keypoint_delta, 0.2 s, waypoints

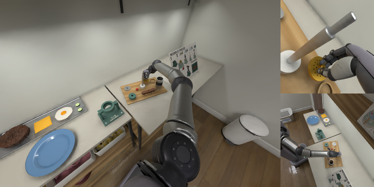R 52 522 666, 0 100 0, -58 0 81, 6, tips 13 30 105, 20 48 105, 5 48 106, -8 34 52. Base. Head -49 47. Camera 585, 0 73 68, 100 0 0

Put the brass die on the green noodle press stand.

R500436499497500505504500496t500507498i499496499m500497499r500500498 B500500500
